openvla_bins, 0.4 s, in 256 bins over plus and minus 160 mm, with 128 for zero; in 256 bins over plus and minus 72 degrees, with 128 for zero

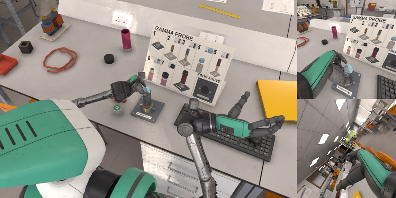R 323 22 715, 82 -54 18, 52 58 -62, 96, tips 15 -12 123, 21 106 124, 4 106 125, -13 107 122, -28 104 102. L -12 -42 1151, 59 38 71, 27 74 -62, 32, tips 15 -14 125, 15 -79 125, 7 -43 71, -10 -40 62, -21 -40 57. Base. Camera 1019, -4 -63 -78

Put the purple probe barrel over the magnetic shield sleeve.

128 128 128 128 128 128 255 128 128 128 128 128 128 128 128 128 128 128 128 128 128 128 130 81 136 127 127 128 84 128 128 128 128 128 128 128 128 128 128 128 129 128 128 129 128 128 128
